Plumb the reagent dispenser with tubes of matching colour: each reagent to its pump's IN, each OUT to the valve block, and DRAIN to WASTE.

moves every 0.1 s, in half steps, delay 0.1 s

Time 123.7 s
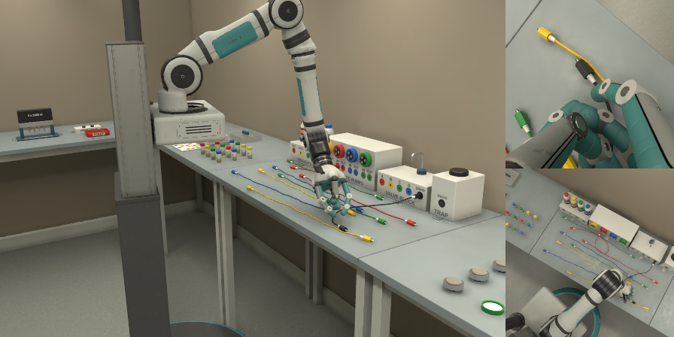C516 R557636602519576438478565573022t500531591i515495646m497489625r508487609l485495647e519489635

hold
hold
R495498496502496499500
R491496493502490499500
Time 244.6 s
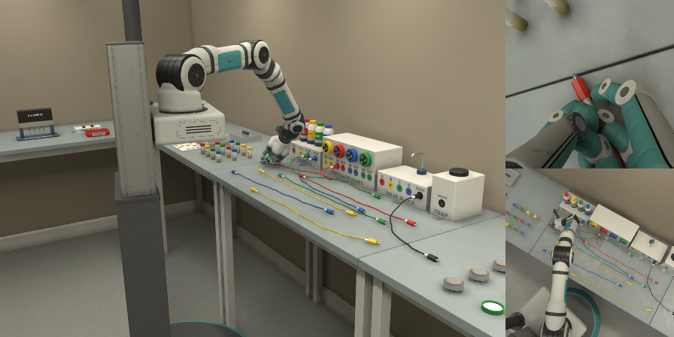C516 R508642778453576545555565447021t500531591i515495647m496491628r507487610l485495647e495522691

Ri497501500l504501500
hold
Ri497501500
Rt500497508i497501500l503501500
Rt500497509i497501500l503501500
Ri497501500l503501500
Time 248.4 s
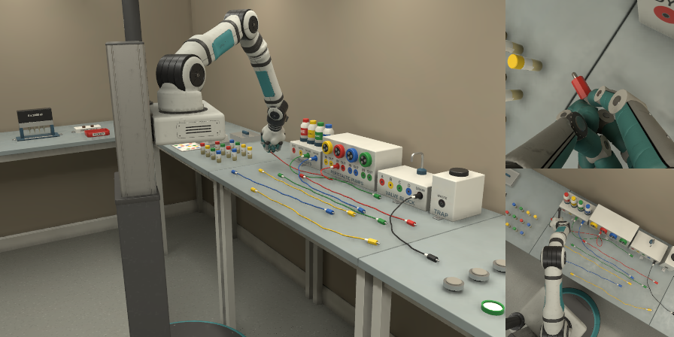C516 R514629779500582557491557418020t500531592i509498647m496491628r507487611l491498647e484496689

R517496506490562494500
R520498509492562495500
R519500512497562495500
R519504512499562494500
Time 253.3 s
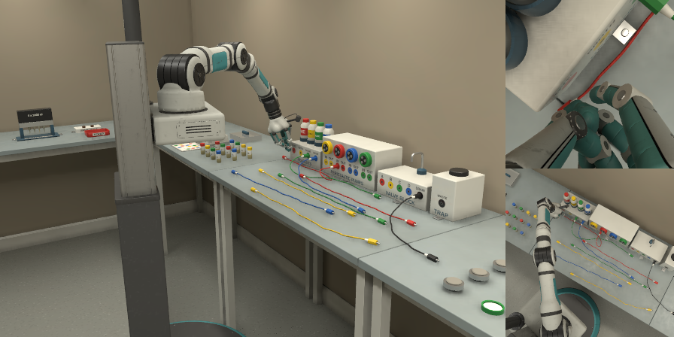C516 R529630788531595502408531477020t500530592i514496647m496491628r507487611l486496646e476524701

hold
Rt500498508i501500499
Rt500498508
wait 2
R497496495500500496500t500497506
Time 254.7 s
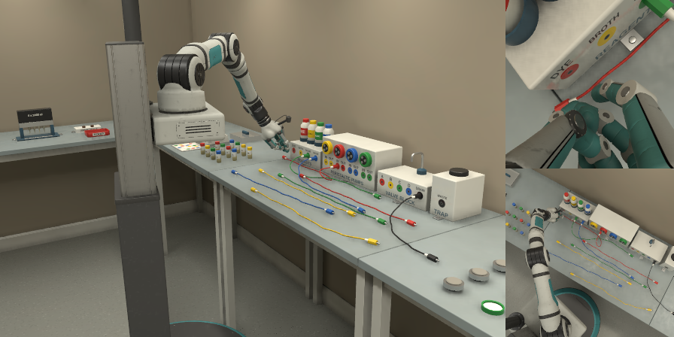C516 R527633788556581518427559466020t500531593i515495646m496491628r507487611l485495646e469515703

R498512504514482492500
R498508501510486497500t500497506
R498504501506490499500t500497506
R500500500504494500500
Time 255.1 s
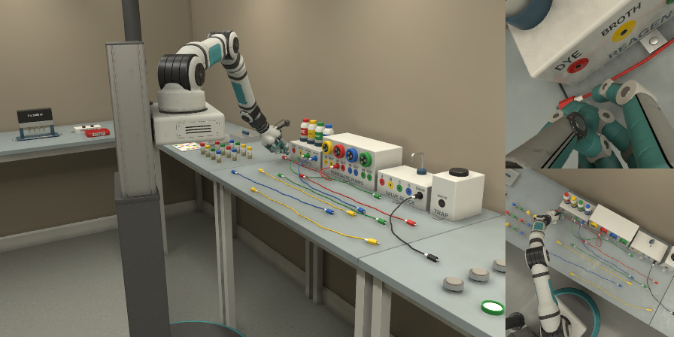C516 R526635789557577530433564463020t500530591i515495646m496491629r507487611l485495646e469514702

hold
hold
Rt500498507
R501498497t500498508m494496492r504498492
R511506503t500498508
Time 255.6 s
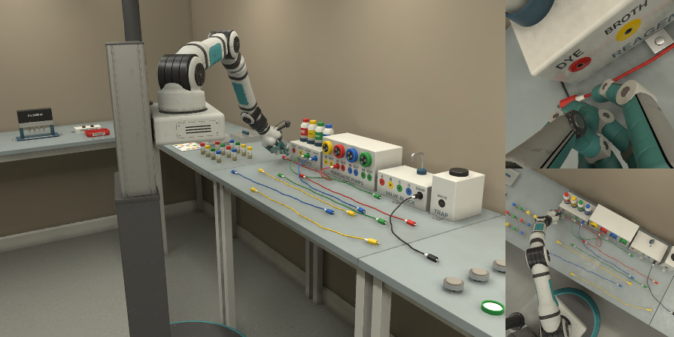C516 R527635789556577531433564463020t500530592i515495646m497491628r507487611l485495646e470514702

R521514508
R527522510
R523526507t500497507
R507522500t500497506
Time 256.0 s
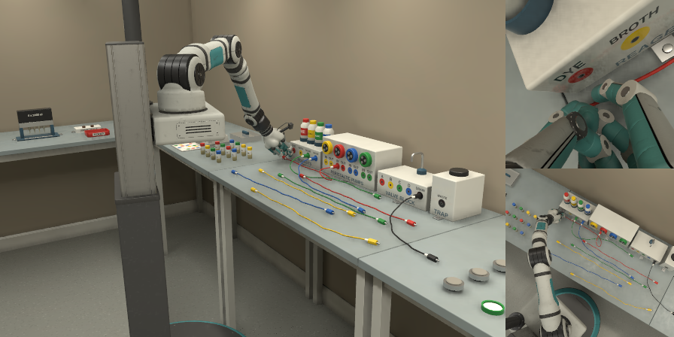C516 R531639791556577531433564463020t500531592i515495646m496491628r507487611l485495646e472521702

R490514492
R475504485t500497507
R464500479l499500501
R462498479t500498508l498501501
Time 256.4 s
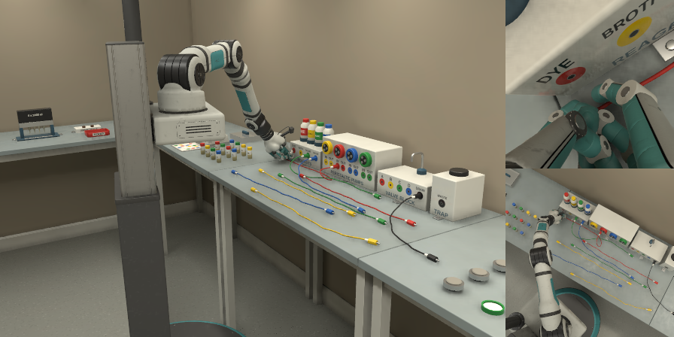C516 R529642790556577531433564463020t500530592i515495646m496491628r507487611l485495646e470520703

R462498476t500498508l497501501
R462498476t500498508l498502501
R462498476l499501500
R461498477l501501499
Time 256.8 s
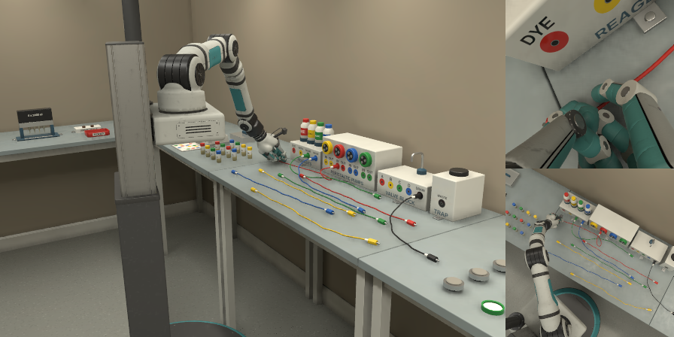C516 R520642785556576531433564463020t500531592i515495646m496491628r507487611l483495648e467515703

R463496478t500497507l502501498
R467482480t500497506l503501498
R474466483l502500499
R480464486t500497507l500499500
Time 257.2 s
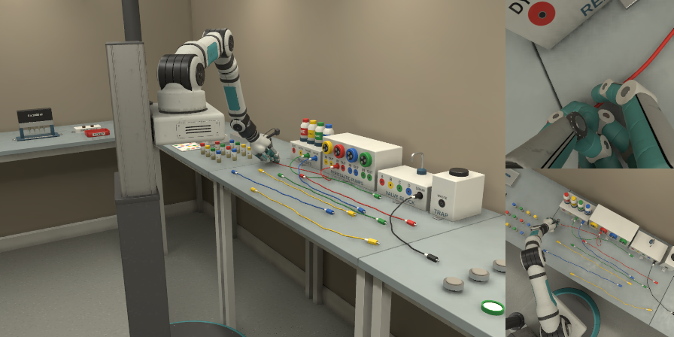C516 R513639781556576531433564463020t500530591i516495646m496491628r507487611l486496646e463509703

R487470489l499499501
Rt500498508
R498492497t500498508
hold
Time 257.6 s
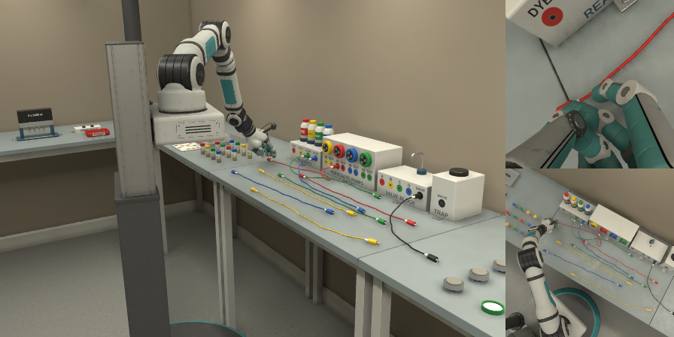C516 R511635780556577531433564463021t500531593i516495646m496491628r507487610l485495646e462505702

hold
R501494497498492501500m491491483r505496483
R501488497496482505500
R502480496493468509500
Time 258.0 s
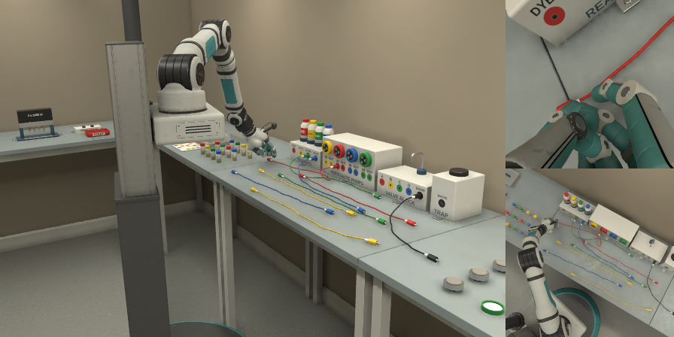C516 R511634780552579534435562456021t500531591i516495646m496490627r507487609l485495646e463503701

R504474495492456510500m491492483
R508472493490446511500
R509474492492442510500
R513478495496442509500
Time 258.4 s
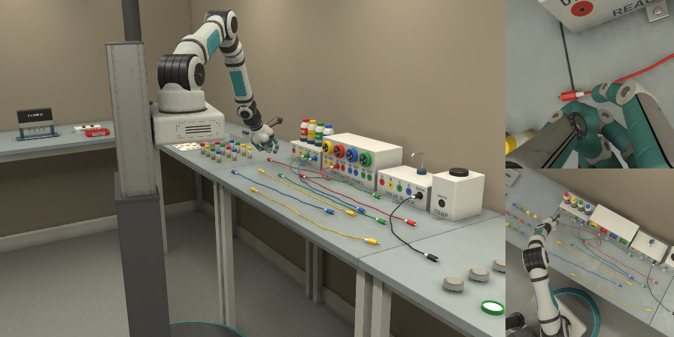C516 R512630780533584544451555432022t500531592i515495646m496490626r507487609l485495646e471495695

R516484495498442508500
R515494498501446506500
R512504500505452504500
R508510502508452502500
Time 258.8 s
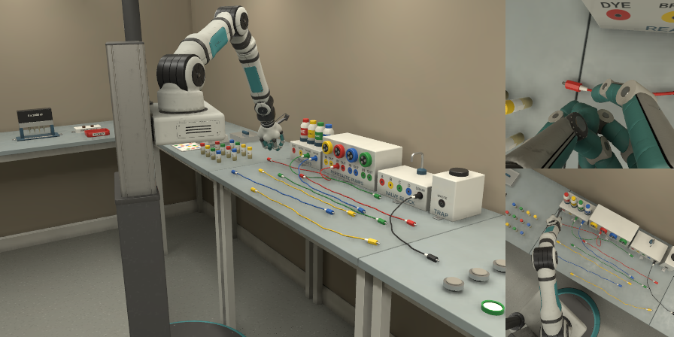C516 R515629781508584553482554418022t500531591i516495646m496490626r507487609l485495646e480495691

R505514504508446502500
R502516508510442501500
R502518508512444500500
R500516507513448499500
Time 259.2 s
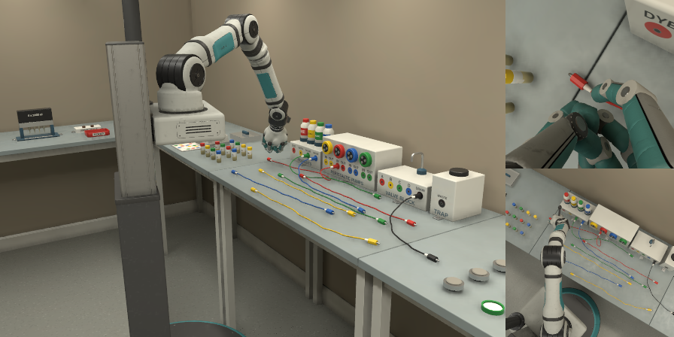C516 R515633783485580558515560421022t500531591i516495646m496490626r507487609l485495646e488504690

R499514505512454500500
R499510505511464498500m491493483
R499508503508476498500
R498504501504486500500
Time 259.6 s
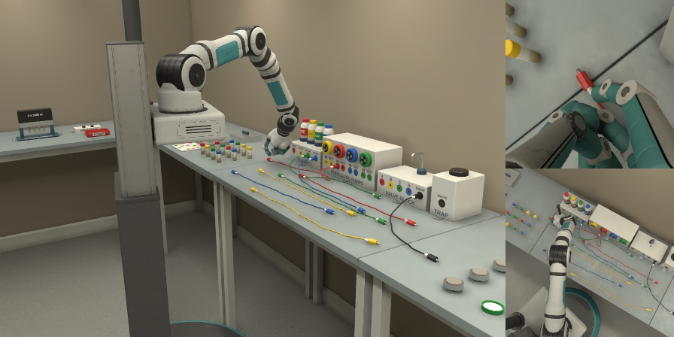C516 R515635784472577558533564430022t500531591i516495646m496490626r507487609l485495646e492512690

R499500498502494499500
hold
hold
hold
R493504509t500496508m494497493r503498493
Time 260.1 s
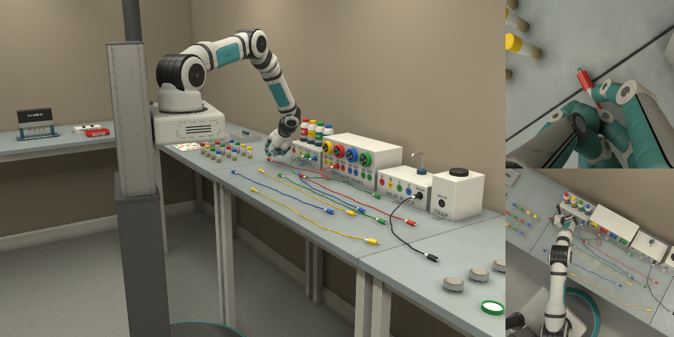C516 R515636784471577557535564432022t500531591i516495646m496490626r508487609l485495646e493513690

R488510519t500497508
R484518524t500497509m494497494
R487522522m494497494r503498493
R491520512r503498493
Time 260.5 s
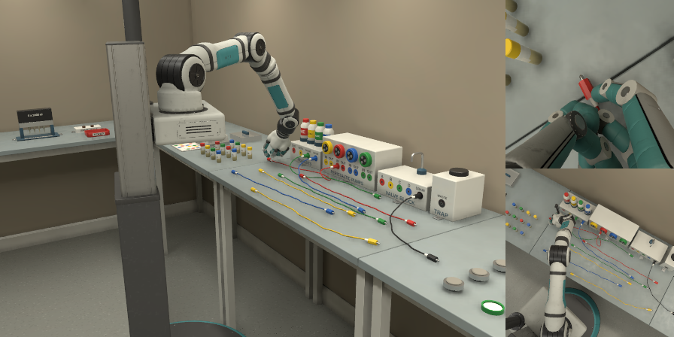C516 R513639789471577557535564432021t500531592i516495646m497491627r507487610l485495646e491519693

R494516506t500497507m495497494r503498493
hold
Rr503498493
R498498497
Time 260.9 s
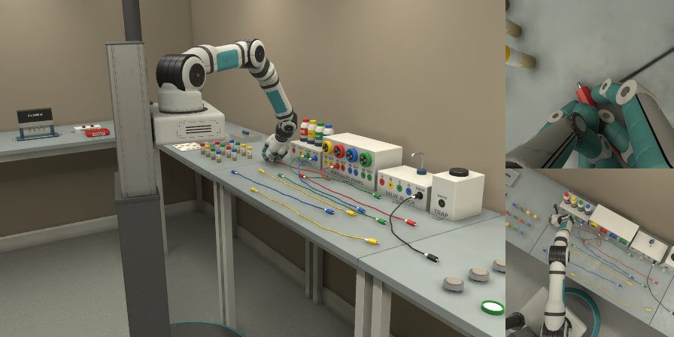C516 R512642790471577557535564432020t500531591i516495646m496491628r507488610l485495646e491521693

hold
Rt500497508
R500496496t500497508
Rt500497508
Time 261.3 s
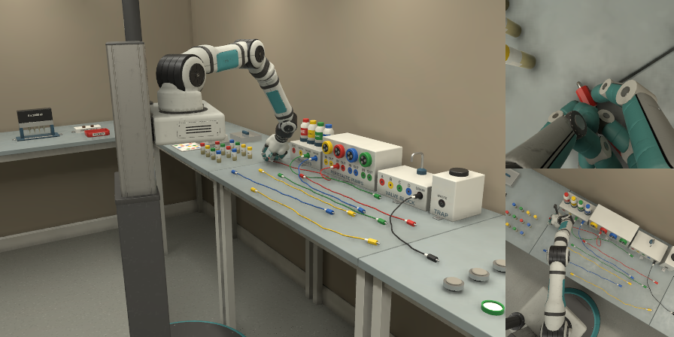C516 R512642790471577557535564432020t500531592i516495646m496491628r507487610l485495646e491521693

R498496497
Rt500497507
hold
Rt500497507
Ri496501500l504501500
Rt500497508
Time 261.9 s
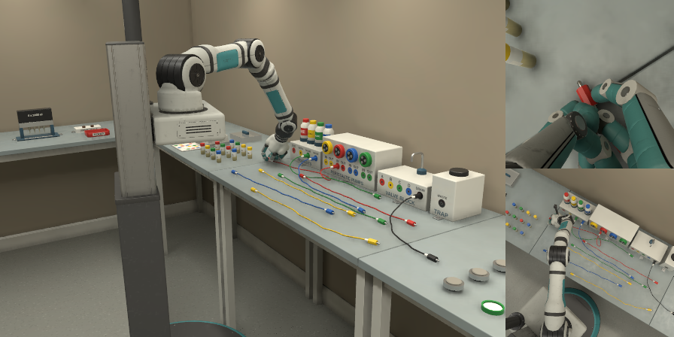C516 R512642790471577557535564432020t500530591i515495646m496491628r507487610l485495647e491521693

hold
Rt500498509i496501500l503501500
Rl504502499
Ri496500499l505502499
Ri494501498l506502497
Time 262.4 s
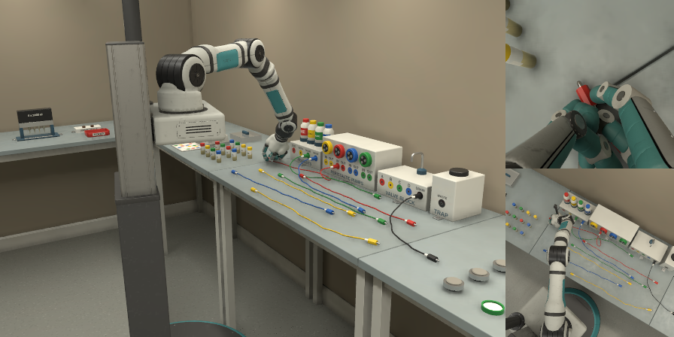C516 R512642790471577557535564432020t500531592i513496648m497491628r507488610l487496648e491521693

Rt500497506i493501496l507502496
Rt500496506l506501497
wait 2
R498496497
R498494497
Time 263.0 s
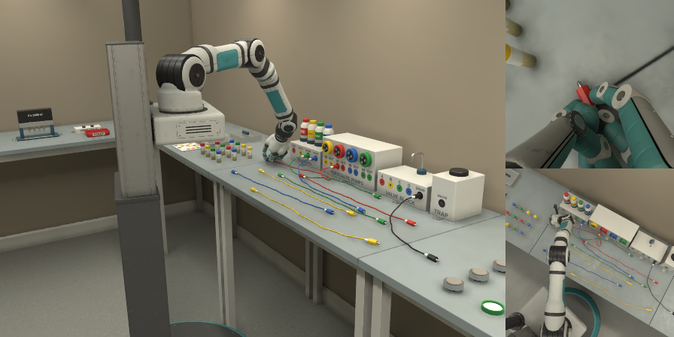C516 R512642790471577557535564432020t500530591i512496647m496491628r507487610l487496648e491521693

R499490498
R499484498
R499476498
R498472497
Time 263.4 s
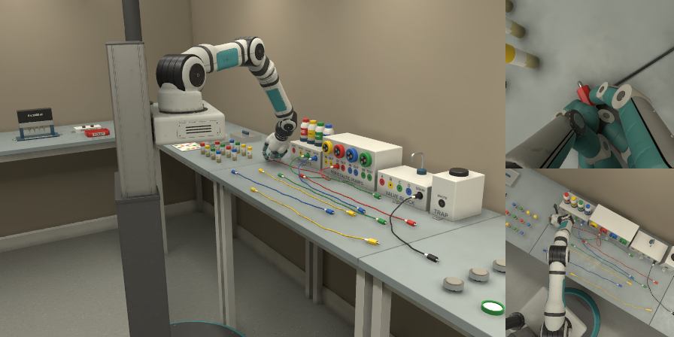C516 R512639790471577557535564432020t500530590i512496647m497491628r507487610l487496648e491519693

R498470497
R499472498
R499480498
hold
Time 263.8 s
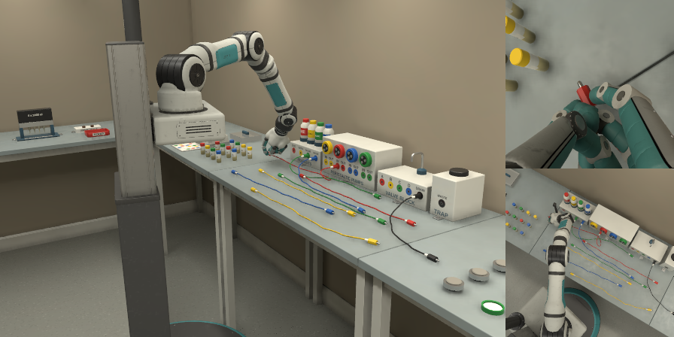C516 R512634790471577557535564432020t500530590i512496647m497491628r507487610l487497648e490514692

hold
hold
R499492498499510503500
R498486497498520501500
R499480494497534502500
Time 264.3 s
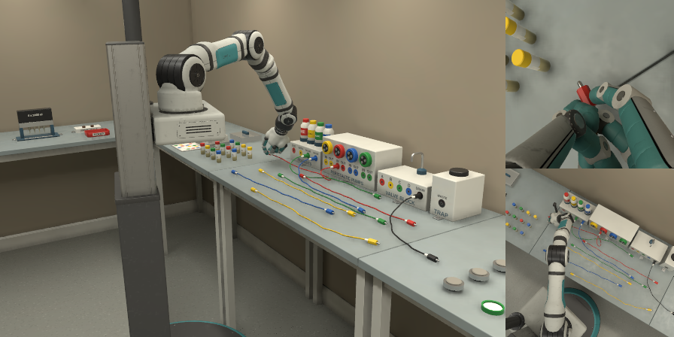C516 R512634790473577558531564430020t500530591i512496647m497491628r507487610l487497648e489512692

R500478488494544501500
R506478483491552501500
R511482479491556501500
R514488477490558499500
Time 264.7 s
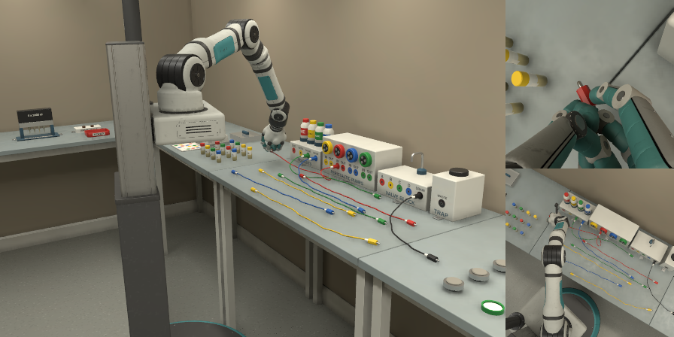C516 R513630788492579560505561421020t500530590i512496647m497491628r507487610l487497648e484501692

R516492476489558497500
R517492478491558496500
R518496483493560497500
R520500490497560495500
